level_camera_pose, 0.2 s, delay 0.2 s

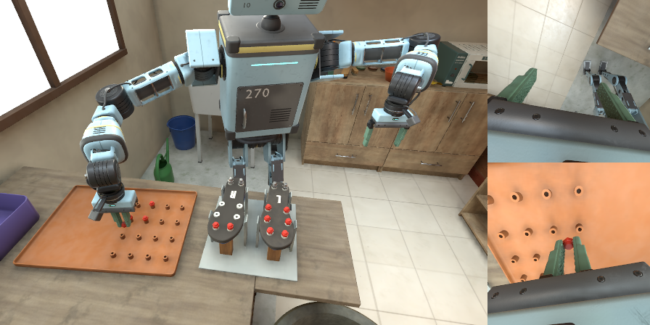R -374 682 550, -2 100 1, -100 -2 -8, 16. L 489 520 779, 0 100 1, -100 0 0, 100. Base. Camera 768, 1 62 78, 100 -1 0
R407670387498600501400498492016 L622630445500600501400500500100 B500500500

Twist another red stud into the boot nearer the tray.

R418663387499600502407499463000
